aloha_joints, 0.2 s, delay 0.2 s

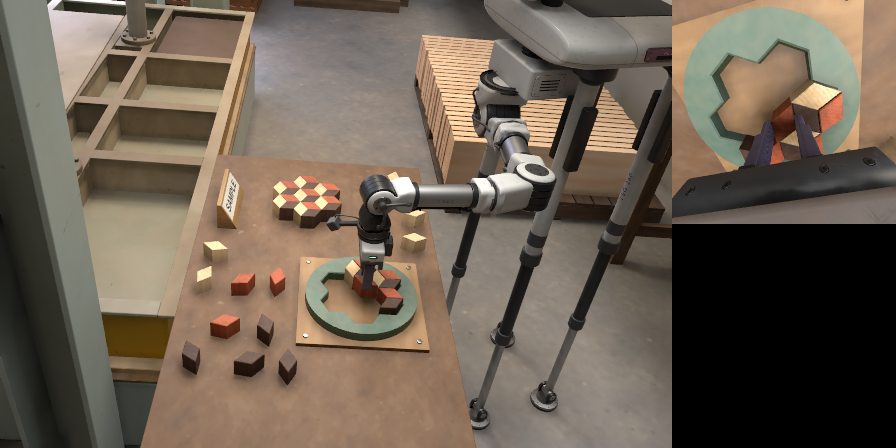R joints -79 92 87 84 88 94 11, 702 349 62, -1 0 -100, -28 -96 0, 30. Torso joints 616. Base. Camera 1164 1357 1020, -28 -75 -59, -95 29 9
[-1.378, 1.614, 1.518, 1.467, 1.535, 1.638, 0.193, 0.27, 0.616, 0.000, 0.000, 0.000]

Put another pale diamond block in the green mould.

[-1.377, 1.614, 1.517, 1.467, 1.535, 1.638, 0.193, 0.36, 0.616, 0.000, 0.000, 0.000]
